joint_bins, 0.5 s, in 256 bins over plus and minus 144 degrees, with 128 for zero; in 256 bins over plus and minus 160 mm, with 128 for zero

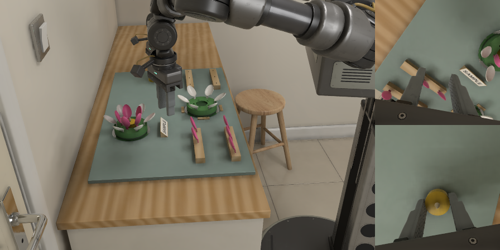R joints 96 21 -126 61 -52 19 -75, 689 -270 36, 15 9 -98, 52 -85 0, 36. L joints 115 27 -117 104 -70 17 -155, 525 220 164, 0 0 -100, 64 -77 0, 39. Torso joints 745. Base. Camera 299 1152 679, 15 -84 -51, -99 -16 -3

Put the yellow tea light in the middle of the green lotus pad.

136 130 131 139 122 127 134 77 128 128 128 128 128 128 128 90 128 128 128 128
